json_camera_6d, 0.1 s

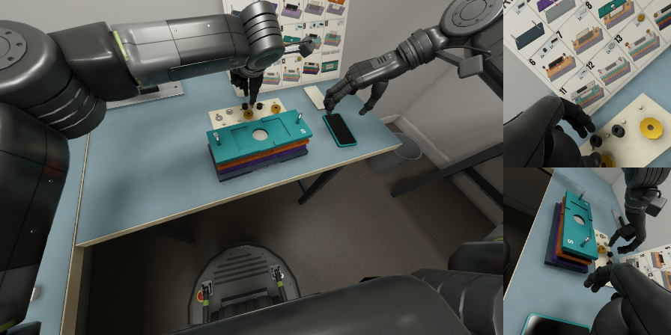R 254 -156 450, -6 49 87, -100 -9 -1, 77, tips 15 1 124, 23 92 125, 6 93 125, -10 40 66, -22 39 60. L -3 -213 502, -5 49 87, 22 86 -47, 27, tips 15 -26 124, 23 -68 125, 6 -68 126, -10 -40 66, -21 -39 59. Base. Camera 401, 4 -48 -87
{"right": {"position": [0.254, -0.156, 0.450], "rotation": [-0.072, 0.869, -0.489, -0.996, -0.090, -0.013], "gripper": 0.077, "thumb": [0.015, 0.001, 0.124], "index": [0.023, 0.092, 0.125], "middle": [0.006, 0.093, 0.125], "ring": [-0.010, 0.040, 0.066], "little": [-0.022, 0.039, 0.060]}, "left": {"position": [-0.003, -0.213, 0.502], "rotation": [0.975, -0.163, 0.150, 0.215, 0.858, -0.467], "gripper": 0.027, "thumb": [0.015, -0.026, 0.124], "index": [0.023, -0.068, 0.125], "middle": [0.006, -0.068, 0.126], "ring": [-0.010, -0.040, 0.066], "little": [-0.021, -0.039, 0.059]}, "base": [0.000, 0.000, 0.000]}

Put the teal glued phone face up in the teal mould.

{"right": {"position": [0.280, -0.148, 0.486], "rotation": [0.107, 0.869, -0.483, -0.993, 0.071, -0.093], "gripper": 0.077, "thumb": [0.015, 0.001, 0.124], "index": [0.023, 0.092, 0.125], "middle": [0.006, 0.093, 0.125], "ring": [-0.010, 0.041, 0.066], "little": [-0.021, 0.039, 0.060]}, "left": {"position": [0.026, -0.222, 0.523], "rotation": [0.965, -0.201, 0.167, 0.257, 0.848, -0.464], "gripper": 0.027, "thumb": [0.015, -0.026, 0.124], "index": [0.023, -0.068, 0.125], "middle": [0.006, -0.068, 0.126], "ring": [-0.010, -0.040, 0.066], "little": [-0.021, -0.039, 0.059]}, "base": [0.000, 0.000, 0.000]}
